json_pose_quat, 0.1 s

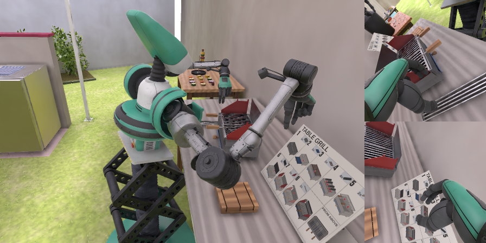R 345 -457 365, 1 0 -100, 91 42 0, 32, tips 15 23 124, 24 71 126, 6 71 125, -10 41 66, -21 40 60. L 532 176 189, -3 -5 -100, 51 86 -6, 65, tips 15 -7 125, 24 -87 126, 6 -87 126, -10 -41 66, -22 -39 59. Base. Camera -282 -909 709, 40 79 -45, 90 -44 2
{"right": {"position": [0.345, -0.457, 0.365], "rotation": [0.002, 0.537, 0.843, 0.001], "gripper": 0.032, "thumb": [0.015, 0.023, 0.124], "index": [0.024, 0.071, 0.126], "middle": [0.006, 0.071, 0.125], "ring": [-0.010, 0.041, 0.066], "little": [-0.021, 0.040, 0.060]}, "left": {"position": [0.532, 0.176, 0.189], "rotation": [0.008, -0.263, -0.964, 0.030], "gripper": 0.065, "thumb": [0.015, -0.007, 0.125], "index": [0.024, -0.087, 0.126], "middle": [0.006, -0.087, 0.126], "ring": [-0.010, -0.041, 0.066], "little": [-0.022, -0.039, 0.059]}, "base": [0.000, 0.000, 0.000]}

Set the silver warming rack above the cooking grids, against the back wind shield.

{"right": {"middle": [0.006, 0.070, 0.125], "ring": [-0.010, 0.041, 0.065]}, "left": {"position": [0.534, 0.182, 0.150], "rotation": [0.006, -0.263, -0.964, 0.027], "thumb": [0.015, -0.008, 0.125], "index": [0.024, -0.086, 0.126], "middle": [0.006, -0.086, 0.126], "ring": [-0.010, -0.041, 0.065], "little": [-0.021, -0.039, 0.059]}}
